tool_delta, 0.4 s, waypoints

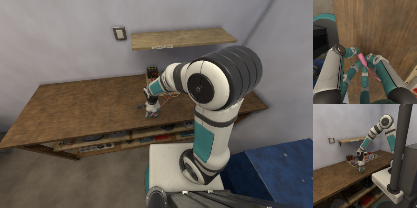R -23 680 401, 2 100 2, 65 -3 76, 28, tips 0 -37 147, 11 -3 148, 8 12 147, -8 12 147, -11 -3 148. Base. Camera 723, 0 81 58, 100 0 0

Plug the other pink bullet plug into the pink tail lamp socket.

R500500500500500500499t500502501i494500497m501501501r500500500l506501497 B500501500
